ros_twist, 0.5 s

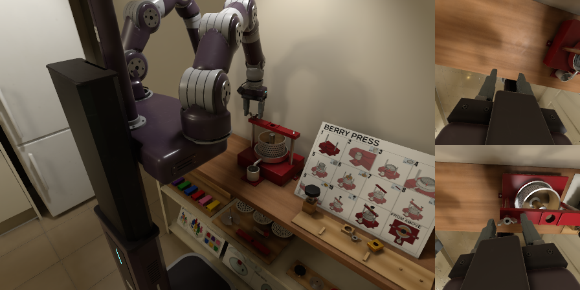R 496 5 1035, 0 1 -100, 23 -97 -1, 56. L 417 209 1033, 1 0 -100, 6 -100 0, 45. Base. Camera -337 -653 1539, 58 62 -53, 71 -70 -4

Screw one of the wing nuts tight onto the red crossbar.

right_twist: {linear: {x: -0.001, y: -0.002, z: 0.010}, angular: {x: 0.00, y: 0.00, z: 0.03}}
right_gripper: {position: 0.056}
left_twist: {linear: {x: 0.000, y: 0.000, z: 0.000}, angular: {x: 0.00, y: 0.00, z: 0.00}}
left_gripper: {position: 0.045}
cmd_vel: {linear: {x: 0.000, y: 0.000}, angular: {z: 0.000}}
